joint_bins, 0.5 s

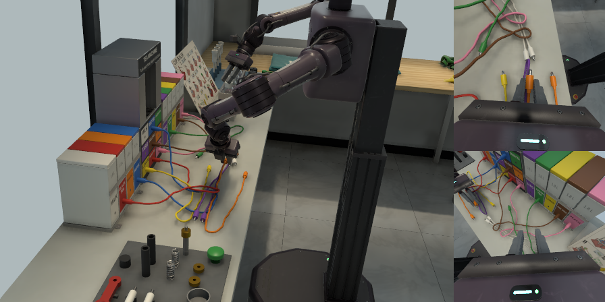R joints 49 100 -65 122 -35 15 68, 442 -301 1014, 43 51 -74, 76 -64 0, 24. L joints 72 50 -109 105 -37 7 39, 377 75 834, -9 -56 -82, -98 18 -1, 15. Torso joints 784. Base. Camera 183 1608 1620, 11 -89 -44, -99 -15 5

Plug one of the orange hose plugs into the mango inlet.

128 128 128 128 128 128 128 55 140 144 143 153 115 120 159 33 128 128 128 128
